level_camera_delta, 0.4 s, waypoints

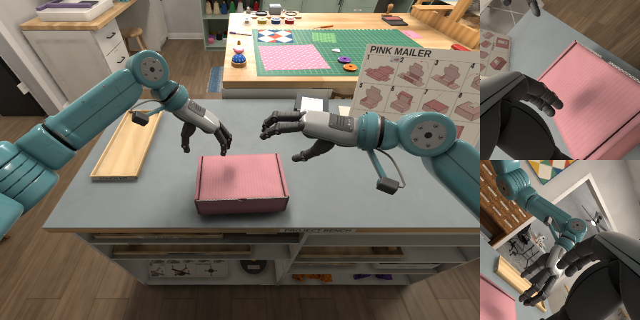R 88 308 316, -57 76 31, -77 -63 14, 77, tips 15 1 125, 21 93 125, 4 93 125. L -90 395 391, -7 100 0, -100 -7 0, 78, tips 15 0 125, 21 -93 125, 4 -94 126. Base. Head 0 48. Camera 1330, 0 74 67, 100 0 0

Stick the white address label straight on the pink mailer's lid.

R518476606506544547499t500500500i500500500m499501500 L500500500500500498501t500500500i500500500m500500499 B500501500
